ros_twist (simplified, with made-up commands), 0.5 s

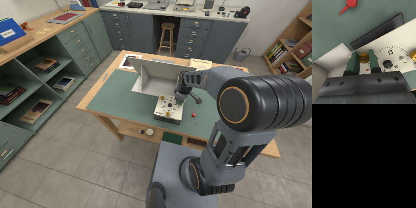R 421 130 97, 0 -1 -100, -93 37 0, 26. Camera 9 184 630, 55 14 -83, 25 -97 0

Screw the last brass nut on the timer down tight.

twist: {linear: {x: 0.000, y: 0.000, z: -0.001}, angular: {x: 0.00, y: 0.00, z: -0.10}}
gripper: {position: 0.041}
